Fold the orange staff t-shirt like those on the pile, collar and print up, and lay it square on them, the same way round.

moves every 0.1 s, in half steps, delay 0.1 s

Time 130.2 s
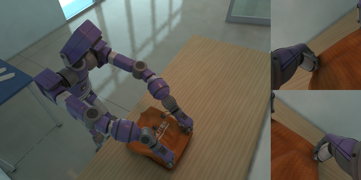C548 R519765351508599494582490444004t515538625i521556626m504556626r487557621e424705386 L550765396508599494418510557000t515461625i521446625m504446625r487451622e487706475

hold
Rm501501500
Rt501501499
hold
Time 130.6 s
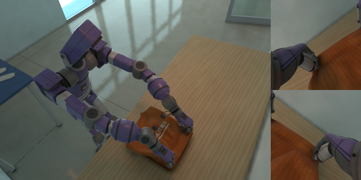C548 R519765351508599494582490444004t515538625i521556626m504556625r487557621e424705386 L550765396508599494418510557000t515461625i521446625m504446625r487451622e487706475

hold
R502504500m499500500
hold
hold
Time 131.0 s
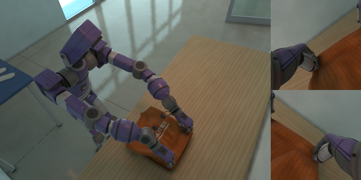C548 R519765351508599494582490444004t515538624i521556626m504557625r487557621e424705386 L550765396508599494418510557000t515461625i521446625m504446625r487451622e487706475

Rt501501500
hold
L502504500
hold
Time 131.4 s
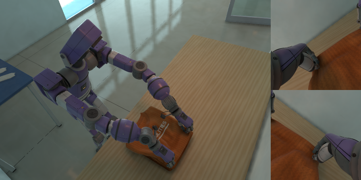C548 R519765351508599494582490444004t515538624i521556626m504557625r487557621e424705387 L550765396508599494418510557000t515461625i521446625m504446625r487451622e487706475

hold
hold
Rt501501501
Ri500500499
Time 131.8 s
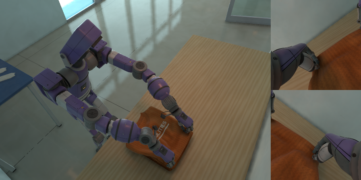C548 R519765351508599494582490444004t515538624i521556626m504557625r487557621e424705387 L550766396508599494418510557000t515461625i521446625m504446625r487451622e487706475

hold
hold
hold
Rt502500499i500500501
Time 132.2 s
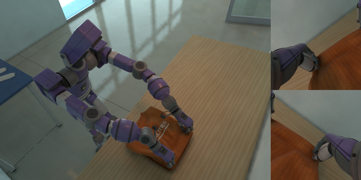C548 R519765351508599494582490444004t515538625i521556625m504557625r487557621e424705387 L550766396508599494418510556000t515461625i521446625m504446625r487451622e486706475

hold
Rm501499500
hold
hold
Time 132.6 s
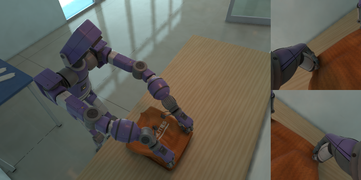C548 R519765351508599494582490444004t515537624i521556625m504556625r487557621e424705387 L550766396508599494418510557000t515461625i521446625m504446625r487451622e486706475

hold
Rt501500500m499501500
Ri500501500
hold
